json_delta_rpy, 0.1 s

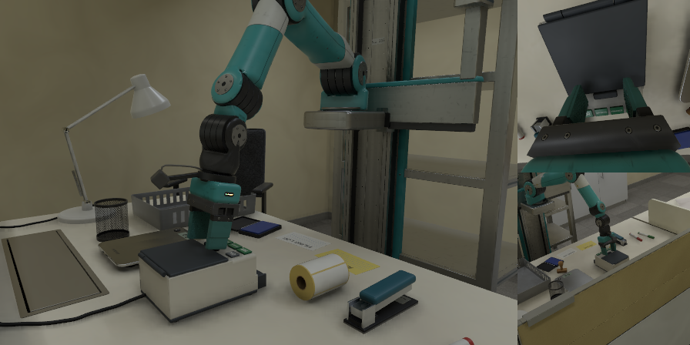R 751 40 104, 20 0 -98, 0 -100 0, 58. Camera 1070 612 327, -60 -79 -16, -80 61 0

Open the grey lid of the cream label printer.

{"arm": {"position": {"x": 0.0, "y": -0.1, "z": -1.6}, "grip": 0.57}}
